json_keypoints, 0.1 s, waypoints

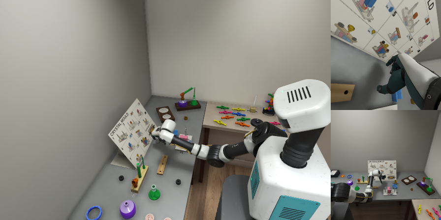R 561 -436 73, -9 -24 -97, 95 -32 -1, 47, tips 15 4 124, 15 89 125, 6 43 74, -10 40 66, -21 39 59. Base. Camera 243 461 974, 24 -79 -56, -96 -27 -3
{"arm": {"points": [571.7, -407.0, 189.5, 529.4, -425.0, 73.7, 592.5, -446.3, 73.2], "thumb": [14.7, 4.4, 124.2], "index": [14.8, 88.8, 125.0], "middle": [6.3, 43.3, 74.0], "ring": [-9.8, 40.0, 66.1], "little": [-21.2, 39.3, 59.2]}, "base": [0.0, 0.0, 0.000]}

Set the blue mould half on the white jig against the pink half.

{"arm": {"points": [575.3, -411.3, 185.3, 532.7, -429.6, 69.7, 595.8, -450.3, 68.8], "thumb": [14.7, 4.5, 124.3], "index": [14.8, 88.9, 125.0], "middle": [6.3, 44.1, 73.8], "ring": [-9.8, 39.9, 66.1], "little": [-21.7, 39.3, 58.4]}, "base": [0.6, -0.6, 0.000]}
